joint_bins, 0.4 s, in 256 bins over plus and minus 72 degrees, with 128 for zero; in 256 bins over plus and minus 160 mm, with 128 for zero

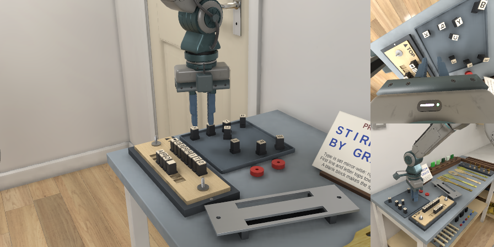R joints 0 42 11 95 -10 45 -60, 598 82 79, -1 0 -100, 97 -23 -1, 24. Torso joints 482. Base. Camera 283 -721 440, 30 87 -39, 94 -34 -5

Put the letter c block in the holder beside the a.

120 144 123 99 132 141 146 57 128 128 128 128
